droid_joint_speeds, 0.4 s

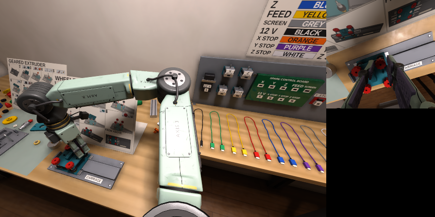R joints -6 109 -85 110 -71 88 138, 425 408 76, 0 0 -100, -36 -93 0, 29. Torso joints 605. Base. Camera 238 21 523, 73 18 -65, 24 -97 0

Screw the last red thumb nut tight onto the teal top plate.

[-0.03, -0.21, 0.14, 0.00, -0.15, 0.21, -2.09, 0.76, -0.001, 0.000, 0.000, 0.000]
